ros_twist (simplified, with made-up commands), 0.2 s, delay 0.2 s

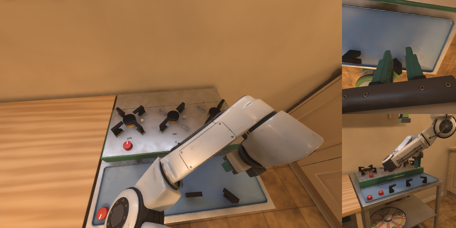R 638 22 908, 1 0 -100, 55 -84 0, 27. Base. Head 10 54. Camera 514 208 1329, 58 10 -81, 17 -98 0

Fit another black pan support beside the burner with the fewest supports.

twist: {linear: {x: -0.147, y: -0.060, z: -0.096}, angular: {x: 0.01, y: 0.01, z: 0.67}}
gripper: {position: 0.027}
cmd_vel: {linear: {x: 0.000, y: 0.000}, angular: {z: 0.00}}
head: {pan: 0.00, tilt: 0.00}
